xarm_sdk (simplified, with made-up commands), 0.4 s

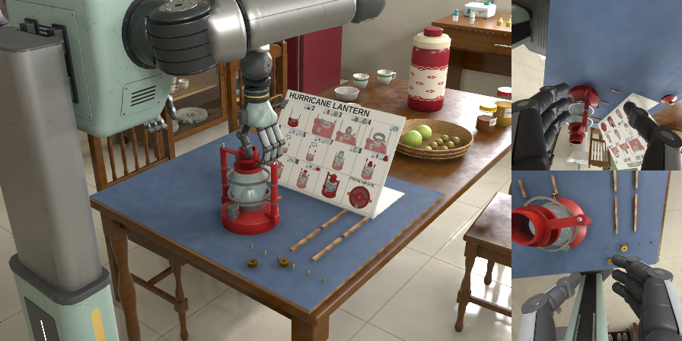R 391 -117 274, 0 0 -100, -5 -100 0, 43, tips 0 -31 145, 23 30 146, 0 29 147, -23 30 146. L 428 272 265, 13 -36 -92, 94 35 0, 78, tips 0 48 145, 23 -47 147, 0 -47 147, -23 -46 147. Base. Camera -575 -951 863, 68 59 -44, 65 -76 -3
right.set_servo_cartesian([391.1, -117.4, 274.1, 179.9, -0.3, -2.8])
right.set_gripper_position(291)
right.move_thumb(0.0, -31.3, 144.8)
right.move_index(23.0, 29.7, 146.2)
right.move_middle(0.0, 29.5, 146.6)
right.move_ring(-23.0, 29.6, 146.4)
left.set_servo_cartesian([428.5, 272.0, 264.6, -179.9, 22.3, 110.5])
left.set_gripper_position(526)
left.move_thumb(0.0, 48.5, 144.9)
left.move_index(23.0, -47.2, 147.0)
left.move_middle(0.0, -47.3, 146.6)
left.move_ring(-23.0, -46.5, 146.6)
base.move(0.0, 0.0, 0.0)

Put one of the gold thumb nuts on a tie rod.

right.set_servo_cartesian([363.6, -153.9, 218.2, 180.0, -0.2, -35.2])
right.set_gripper_position(295)
right.move_thumb(0.0, -31.6, 144.7)
right.move_index(23.0, 29.5, 146.1)
right.move_middle(0.0, 28.9, 146.6)
right.move_ring(-23.0, 29.1, 146.4)
left.set_servo_cartesian([428.2, 272.4, 264.6, -179.9, 22.3, 110.5])
left.set_gripper_position(525)
left.move_thumb(0.0, 49.1, 144.9)
left.move_index(23.0, -47.8, 146.9)
left.move_middle(0.0, -46.9, 146.6)
left.move_ring(-23.0, -46.5, 146.5)
base.move(-0.2, 0.0, 0.0)
